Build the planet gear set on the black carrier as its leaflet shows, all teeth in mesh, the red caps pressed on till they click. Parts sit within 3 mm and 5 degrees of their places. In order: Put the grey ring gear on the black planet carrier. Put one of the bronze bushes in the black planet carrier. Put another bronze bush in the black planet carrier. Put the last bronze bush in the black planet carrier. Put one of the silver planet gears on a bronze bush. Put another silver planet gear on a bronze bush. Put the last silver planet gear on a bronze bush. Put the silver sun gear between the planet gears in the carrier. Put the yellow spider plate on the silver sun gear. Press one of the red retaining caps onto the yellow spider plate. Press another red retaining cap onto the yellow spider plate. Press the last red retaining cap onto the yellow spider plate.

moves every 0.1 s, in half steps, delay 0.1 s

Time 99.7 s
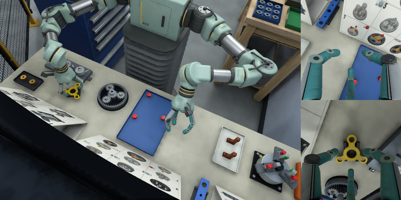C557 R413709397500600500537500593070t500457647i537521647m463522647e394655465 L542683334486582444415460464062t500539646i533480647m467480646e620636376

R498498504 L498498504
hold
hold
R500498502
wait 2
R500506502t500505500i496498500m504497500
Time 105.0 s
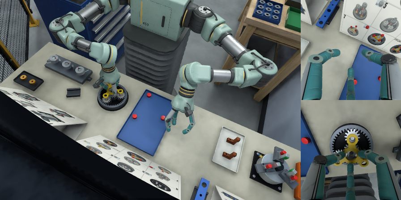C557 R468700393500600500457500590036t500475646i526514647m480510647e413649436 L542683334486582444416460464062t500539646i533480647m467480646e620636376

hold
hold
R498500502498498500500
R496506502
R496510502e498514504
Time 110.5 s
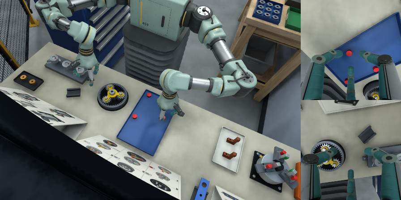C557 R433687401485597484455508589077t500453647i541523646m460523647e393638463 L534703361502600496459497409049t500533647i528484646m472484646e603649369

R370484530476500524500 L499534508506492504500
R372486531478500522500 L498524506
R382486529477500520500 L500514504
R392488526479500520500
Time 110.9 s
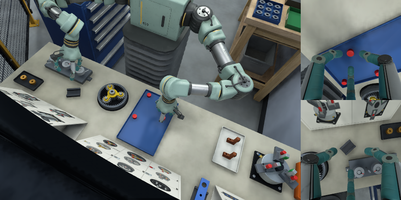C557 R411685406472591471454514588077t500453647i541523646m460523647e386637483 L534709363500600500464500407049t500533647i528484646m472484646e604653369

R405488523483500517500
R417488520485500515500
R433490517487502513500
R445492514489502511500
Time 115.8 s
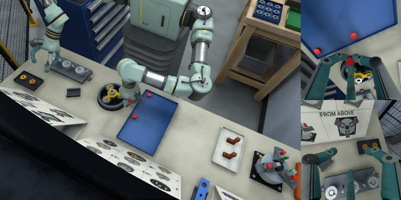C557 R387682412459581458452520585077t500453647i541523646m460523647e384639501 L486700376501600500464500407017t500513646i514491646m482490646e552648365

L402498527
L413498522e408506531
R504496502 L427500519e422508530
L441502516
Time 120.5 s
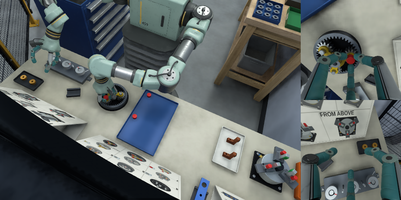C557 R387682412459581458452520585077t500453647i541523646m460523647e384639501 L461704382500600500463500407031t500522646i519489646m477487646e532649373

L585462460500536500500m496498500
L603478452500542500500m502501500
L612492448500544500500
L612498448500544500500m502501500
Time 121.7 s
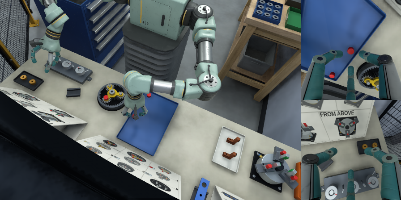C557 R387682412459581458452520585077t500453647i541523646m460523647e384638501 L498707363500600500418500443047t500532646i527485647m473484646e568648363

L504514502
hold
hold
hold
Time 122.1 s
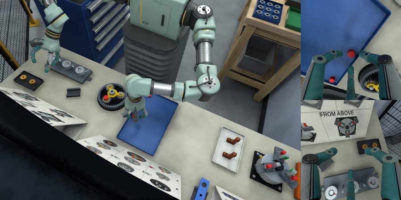C557 R387682412459581458452520585077t500453647i541523646m460523647e384638501 L498710363500600501417500444047t500532646i527485647m473484646e569649363

L502510502498500500500t500497500i496502500m503502500
L504524504t500496500m504502500
L504534506i496503500
L504534504t500496501i496503500m504502501
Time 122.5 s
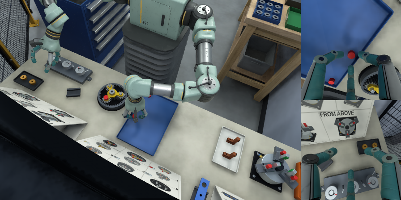C557 R387682412459581458452520585077t500453647i541523646m460523647e384638501 L498713363500600500417500444040t500528646i523486647m476486646e569651364

L504528502t500496501i496503500m504502501
L504520502t500496500i495502500m504503500
Lt500495500i495502500m505503500
Lt500494500i495502500m505503500
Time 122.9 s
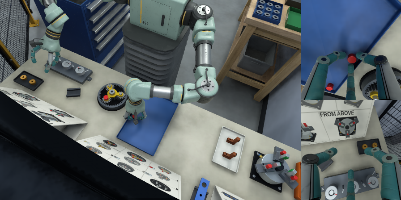C557 R387682412459581458452520585077t500453647i541523646m460523647e384638501 L498717364500600500417500444029t500523647i519489647m480488647e569654364

Li495503500m505503500
Lt500495500i495503500m505503500
Lt500494500i495503500m505503500
Lt500495498i494503497m506504497
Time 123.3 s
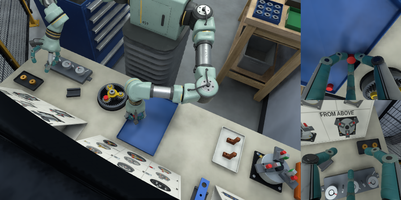C557 R387682412459581458452520585077t500453647i541523646m460523647e384638501 L498717364500600500417500444021t500519648i515491648m483490648e569654364

L502500500t500487493i484509490m517510490
Lt500480488i476515482m526515482
Lt500479487i475515481m526515481
Lt500479488i476515482
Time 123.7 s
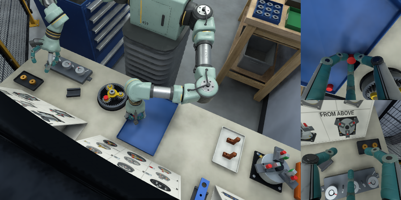C557 R387682412459581458452520585077t500453647i541523646m460523647e384638501 L498718364500600500417500444017t500517646i513492646m486490646e569654364

Li477514484m524516483
Lt500480489
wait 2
L502486500
L502470502
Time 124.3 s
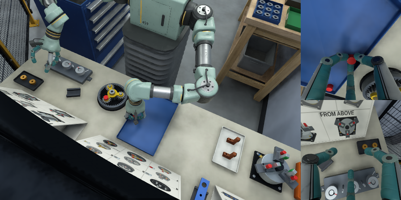C557 R387682412459581458452520585077t500453647i541523646m460523647e384638501 L498718364500600500417500444017t500517646i513492646m486490646e569654364

L502450502
L500434506m523517483
L487422521
L473422542
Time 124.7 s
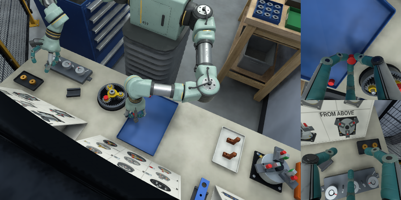C557 R387682412459581458452520585077t500453647i541523646m460523647e384638501 L498709364500600500417500444017t500518646i513492646m486491646e568647363

L454444563
L444470578
L440488583
L444494578
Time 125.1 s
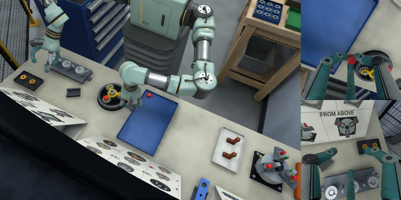C557 R387682412459581458452520585077t500453647i541523646m460523647e384638501 L492701373500600500417500444017t500518646i512492646m486491646e562644363

L451498568
L458500559
L465504549
L475506540t500479489m523518483e459520513
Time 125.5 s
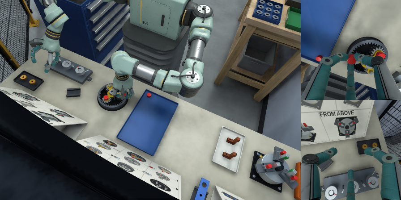C557 R387682412459581458452520585077t500453647i541523646m460523647e384638501 L482701386500600500417500444017t500518646i512492646m486491646e548645366

L482508527e473520510
L491510517
L497506508
hold
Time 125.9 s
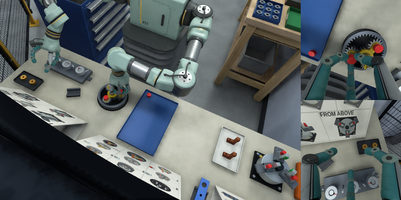C557 R387682412459581458452520585077t500453647i541523646m460523647e384638501 L478702391500600500417500444017t500518646i512492645m485491646e545647368

Li478515484
hold
hold
L502500502
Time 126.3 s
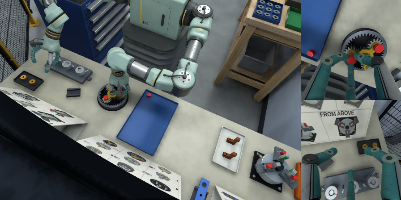C557 R387682412459581458452520585077t500453647i541523646m460523647e384638501 L478703391500600500417500444017t500518646i512493645m485492646e545648368

L504504500
L504508500502500502500
L506512500
L504512502
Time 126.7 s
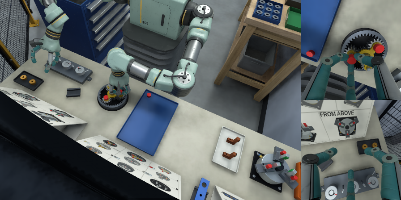C557 R387682412459581458452520585077t500453647i541523646m460523647e384638501 L478704391499600500417500444017t500518646i512492645m485492646e545649368

L504512502
L502512502
L502512500
L502510500
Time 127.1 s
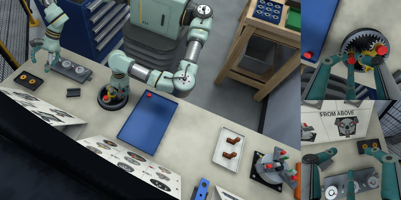C557 R387682412459581458452520585077t500453647i541523646m460523647e384638501 L478706391499600501417500444017t500518646i512492645m485492646e545651368

L502510500
L502514500t500479488i479515485m522519483
L502516500
L502498500
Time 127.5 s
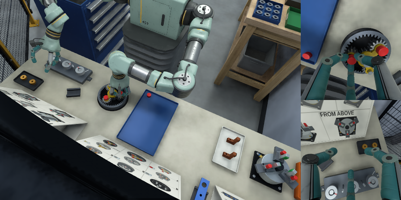C557 R387682412459581458452520585077t500453647i541523646m460523647e384638501 L478708391499600501417499444017t500518646i512492645m485491646e546652368

L502496500
hold
hold
hold
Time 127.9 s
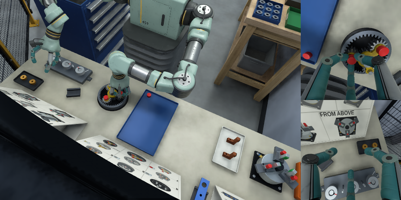C557 R387683412459581458452520585077t500453647i541523646m460523647e384638501 L479707391499600501417500444017t500518646i512493645m485492646e545651368

hold
L502494500
L502492500
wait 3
L502494500t500489495i489508494m512510493
L502496500t500499500i499500500m501500500
Lt500501500i501499500m499499500
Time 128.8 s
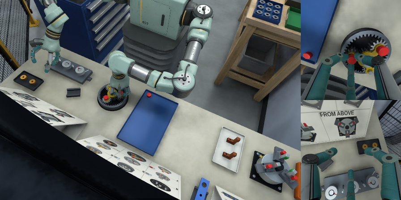C557 R387682412459581458452520585077t500453647i541523646m460523647e384638501 L479707391499600501417500444018t500518646i513492646m485491646e546651368

L502494500t500503500i502499500m498499500
L504482502t500504499i503499499m497499499
L510468501t500508500i509496500m493497500
L532454502500498500500t500511500i513493500m489494499
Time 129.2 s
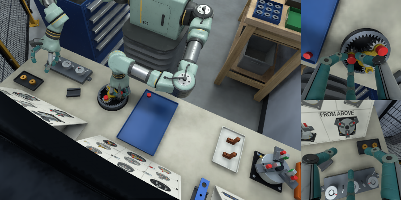C557 R387682412459581458452520585077t500453647i541523646m460523647e384638501 L479706391499600501417500444025t500522646i516491646m482489646e546649368

L558450502500496500500m491495500
L588462502498494500500
L610478502498494498500
L620492501500494498500
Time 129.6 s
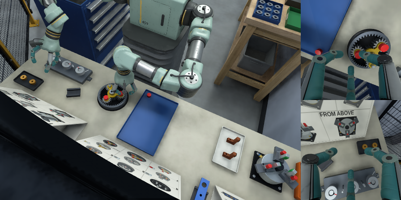C557 R387682412459581458452520585077t500453647i541523646m460523647e384638501 L488699391499600500418499442048t500532646i527484646m472484646e557645364

L618498501500494498500
L606504500500494500500
L594512501500494500500
L572526501
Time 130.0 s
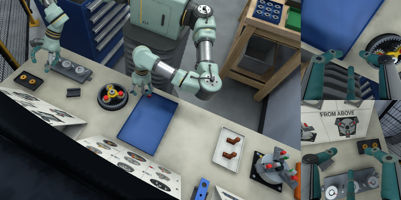C557 R387682412459581458452520585077t500453647i541523646m460523647e384638501 L508699390499600499420499440048t500532646i528484646m472484646e575646363

L552540502500496498500
L530546502e529536508
L516542501
L506534502500498500500
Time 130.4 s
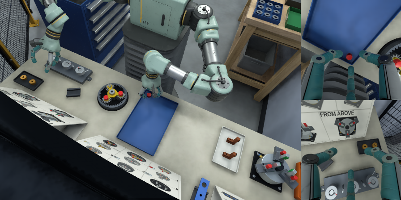C557 R387682412459581458452520585077t500453647i541523646m460523647e384638501 L516705390500600499422499438048t500532646i528484646m472484646e581651364

L502524500
L502512500
L502504502500500500500
hold
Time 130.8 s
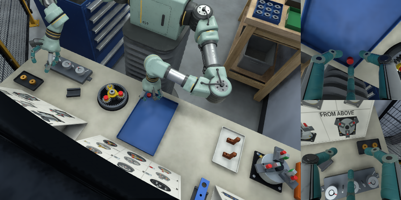C557 R387682412459581458452520585077t500453647i541523646m460523647e384638501 L516710390500600499422499437048t500532646i528484646m472484646e582653365

hold
hold
L504510502
L506520504
L508528503
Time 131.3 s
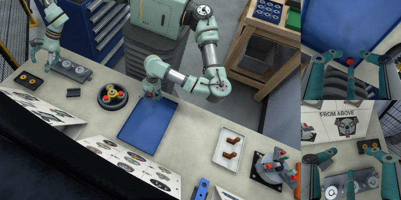C557 R387682412459581458452520585077t500453647i541523646m460523647e384638501 L517711390500600499422500437048t500532646i528484646m472484646e582655365

L506526504
L504518500
L504508498
L505506490m499499501
